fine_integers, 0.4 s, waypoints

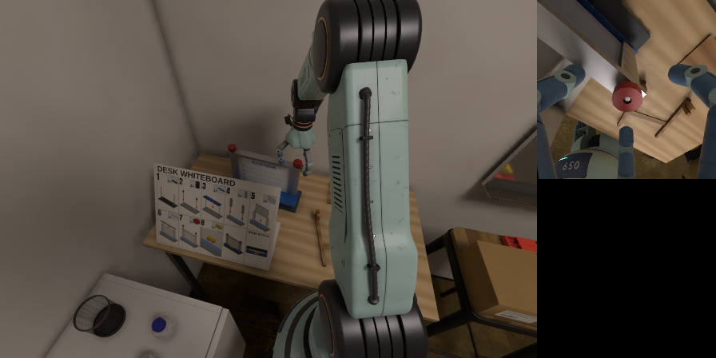R 400 -303 230, -1 1 -100, -73 -68 0, 92, tips 0 -54 147, 47 27 147, -47 27 147. Base. Camera 28 158 805, 50 -44 -75, -66 -75 0
40041,-30338,23019,-28764,12541,209,9167,0,-5375,14663,4674,2723,14668,-4662,2655,14686,0,0,0

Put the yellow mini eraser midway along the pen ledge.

37892,-32378,26310,-28855,12330,157,9313,0,-5341,14686,4671,2708,14676,-4701,2668,14685,54,-7,1
